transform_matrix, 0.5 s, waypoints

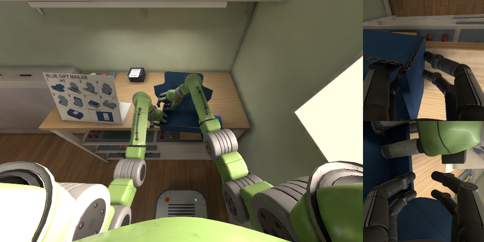R 611 115 983, 10 68 -73, 5 73 68, 25, tips 19 -20 146, 18 21 146, -18 21 146, -18 -21 146. L 544 130 889, 15 -22 -96, 8 98 -21, 8, tips 19 6 142, 18 -18 144, -18 -19 144, -18 4 142. Base. Head 0 55. Camera 106 1 1540, 57 0 -82, 0 -100 0
right matrix: -0.993 0.054 0.104 0.611 0.111 0.727 0.678 0.115 -0.039 0.685 -0.728 0.983; gripper: 0.025; thumb: 0.019 -0.020 0.146; index: 0.018 0.021 0.146; middle: -0.018 0.021 0.146; ring: -0.018 -0.021 0.146
left matrix: -0.985 0.077 0.153 0.544 0.042 0.975 -0.216 0.130 -0.166 -0.206 -0.964 0.889; gripper: 0.008; thumb: 0.019 0.006 0.142; index: 0.018 -0.018 0.144; middle: -0.018 -0.019 0.144; ring: -0.018 0.004 0.142
base: 0.000 0.000 0.000
head: 0.000 0.962

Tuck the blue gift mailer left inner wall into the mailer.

right matrix: -0.998 0.010 0.058 0.598 0.047 0.730 0.682 0.137 -0.036 0.684 -0.729 0.965; gripper: 0.011; thumb: 0.019 -0.013 0.146; index: 0.018 0.014 0.146; middle: -0.018 0.014 0.146; ring: -0.018 -0.013 0.146
left matrix: -0.986 -0.001 0.168 0.527 -0.037 0.977 -0.209 0.139 -0.163 -0.212 -0.963 0.889; gripper: 0.000; thumb: 0.018 -0.006 0.136; index: 0.018 0.005 0.133; middle: -0.018 0.007 0.132; ring: -0.018 -0.016 0.131
